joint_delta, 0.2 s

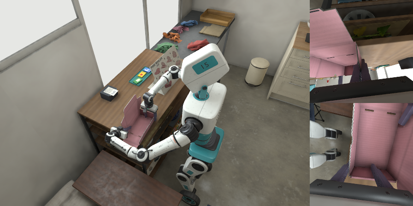R joints 88 7 -100 84 -92 83 -13, 448 8 883, 1 -6 -100, 100 0 1, 76. L joints 56 40 -57 57 121 -78 91, 554 174 892, -1 -83 -55, 100 -1 0, 3. Torso joints 384. Base. Camera -132 949 2232, 34 -60 -73, -89 -45 -4

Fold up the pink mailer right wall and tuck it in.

R500501496494504512507499 L507496501476500477479497 B500500500
